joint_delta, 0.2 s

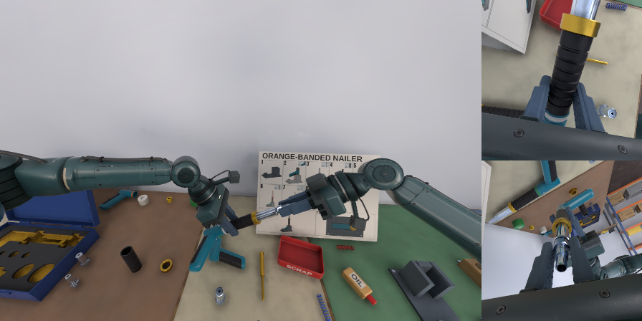R joints 55 52 -49 114 110 -63 -26, 415 -74 226, 0 84 -54, -97 14 21, 21. L joints 95 44 -102 112 105 -52 -28, 415 53 145, 0 -52 -85, -100 0 0, 29. Torso joints 336. Base. Camera 120 8 529, 86 8 -50, 9 -100 0

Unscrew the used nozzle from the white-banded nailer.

R476485531499486480216479 L500502502500504499498472 B500500500
